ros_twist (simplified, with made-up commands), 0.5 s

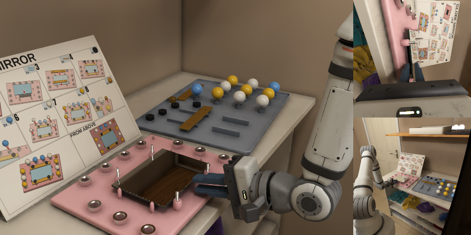R 600 276 46, 96 -3 -27, 27 0 96, 13. Base. Camera 315 833 475, 48 -78 -41, -85 -52 0

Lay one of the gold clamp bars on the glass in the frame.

twist: {linear: {x: -0.045, y: -0.121, z: 0.054}, angular: {x: 0.06, y: 0.56, z: 0.06}}
gripper: {position: 0.044}
cmd_vel: {linear: {x: 0.000, y: 0.000}, angular: {z: 0.000}}
